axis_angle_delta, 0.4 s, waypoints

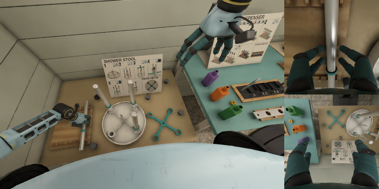R 367 -243 512, 0 0 -100, 0 100 0, 112, tips 19 -66 131, 19 66 131, -19 66 131, -19 -66 131. L 373 350 25, 0 0 -100, -1 -100 0, 37, tips 19 26 131, 19 -26 131, -19 -26 131, -19 26 131. Base. Camera 119 -10 750, 49 -8 -87, -15 -99 0

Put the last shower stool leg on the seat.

right position: 0.0 0.0 0.0
left position: 0.0 0.0 0.0; gripper: 2.5; thumb: 0.0 -0.6 0.0; index: 0.0 0.7 0.0; middle: 0.0 0.7 0.0; ring: 0.0 -0.7 0.0
base: 0.0 0.0 0.0
